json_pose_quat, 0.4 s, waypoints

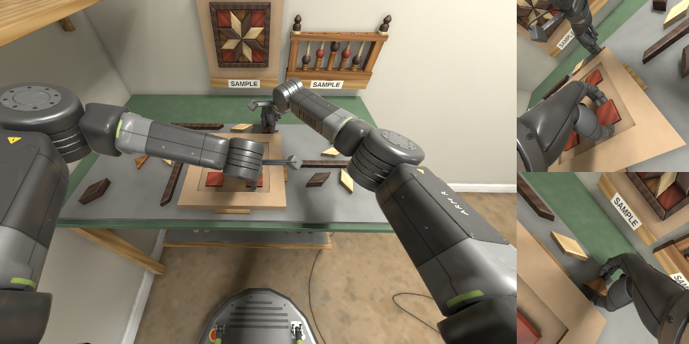R 713 -31 30, 0 0 -100, 95 31 0, 38, tips 15 20 124, 24 74 126, 7 73 125, -10 40 66, -22 39 60. L 459 18 49, 0 1 -100, -100 1 0, 46, tips 15 -15 124, 24 -77 125, 7 -77 125, -10 -40 61, -22 -40 56. Base. Head 1 47. Camera 110 1 517, 62 1 -78, 1 -100 0
{"right": {"position": [0.713, -0.031, 0.030], "rotation": [0.000, -0.589, -0.808, 0.002], "gripper": 0.038, "thumb": [0.015, 0.020, 0.124], "index": [0.024, 0.074, 0.126], "middle": [0.007, 0.073, 0.125], "ring": [-0.010, 0.040, 0.066], "little": [-0.022, 0.039, 0.060]}, "left": {"position": [0.459, 0.018, 0.049], "rotation": [0.004, -0.704, 0.710, 0.004], "gripper": 0.046, "thumb": [0.015, -0.015, 0.124], "index": [0.024, -0.077, 0.125], "middle": [0.007, -0.077, 0.125], "ring": [-0.010, -0.040, 0.061], "little": [-0.022, -0.040, 0.056]}, "base": [0.000, 0.000, 0.000], "head": [0.013, 0.824]}

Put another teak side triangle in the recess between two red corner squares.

{"right": {"rotation": [0.001, -0.589, -0.808, 0.002], "gripper": 0.024, "thumb": [0.015, 0.028, 0.124], "index": [0.024, 0.065, 0.126], "middle": [0.007, 0.066, 0.125], "ring": [-0.010, 0.040, 0.067], "little": [-0.021, 0.039, 0.060]}, "left": {"position": [0.459, 0.019, 0.049], "gripper": 0.049, "thumb": [0.015, -0.014, 0.124], "index": [0.024, -0.078, 0.126], "middle": [0.007, -0.078, 0.126], "little": [-0.021, -0.040, 0.056]}}
